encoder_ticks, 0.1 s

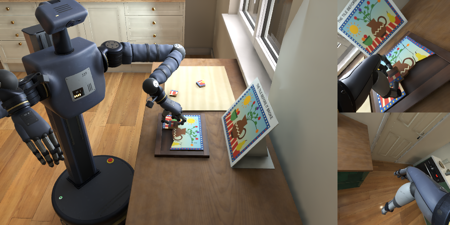R joints 108 78 -67 125 -91 96 -134, 420 -321 313, 0 0 -100, 100 0 0, 96, tips 15 -12 123, 21 106 124, 4 106 125, -13 107 122, -28 104 102. L joints 76 59 -90 135 41 -97 104, 442 241 54, 0 0 -100, -87 -49 0, 25, tips 16 -19 107, 17 -74 108, 6 -45 62, -10 -43 56, -22 -42 50. Torso joints 592. Base. Camera 1071 -532 891, -51 60 -61, 77 64 -1
3277,2934,1281,3467,1013,3136,524,96,15,-12,123,21,106,124,4,106,125,-13,107,122,-28,104,102,2917,2723,1030,3588,2517,945,3236,25,16,-19,107,17,-74,108,6,-45,62,-10,-43,56,-22,-42,50,592,0,0,2048

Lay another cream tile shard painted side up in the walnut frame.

3275,2936,1280,3472,1012,3132,526,96,15,-12,123,21,106,124,4,106,125,-13,107,122,-28,104,102,2900,2648,1012,3587,2511,878,3324,10,17,-25,106,17,-68,106,6,-45,62,-10,-44,56,-22,-42,50,595,0,0,2048
